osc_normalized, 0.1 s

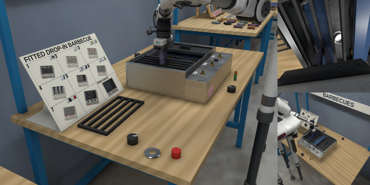R 601 32 127, 0 0 -100, -2 -100 0, 9. Base. Camera 84 1170 543, 45 -79 -42, -87 -49 -2

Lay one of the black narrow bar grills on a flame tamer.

[0.000, 0.000, 0.000, 0.000, 0.000, 0.000, 0.64, 0.000, 0.000, 0.000]
